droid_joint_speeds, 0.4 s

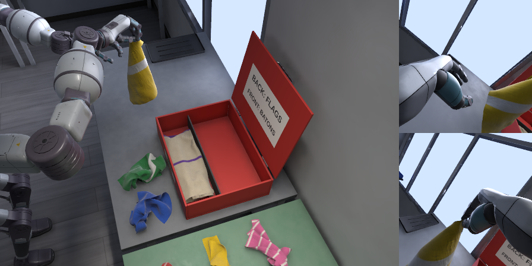R joints 130 30 -90 108 36 -49 71, 812 133 412, 50 30 -81, 69 43 58, 0, tips 20 54 151, 28 69 155, 6 63 152. L joints 76 82 -67 123 -4 -29 161, 729 331 192, 59 -71 -39, -78 -63 -2, 45, tips 21 -25 153, 30 -91 155, 6 -90 154. Torso joints 405. Base. Camera 691 -1050 1254, 20 59 -78, 95 -32 0

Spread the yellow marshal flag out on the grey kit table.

[0.01, -0.06, 0.01, -0.08, 0.05, -0.01, -0.03, 1.00, 0.000, 0.000, 0.000, 0.000, 0.000, 0.000, 0.000, 0.000, 0.000, -0.03, 0.01, 0.03, 0.03, -0.07, -0.04, 0.13, 0.62, 0.000, 0.000, 0.000, 0.000, 0.000, 0.000, 0.000, 0.000, 0.000, 0.000, 0.000, 0.000, 0.000]
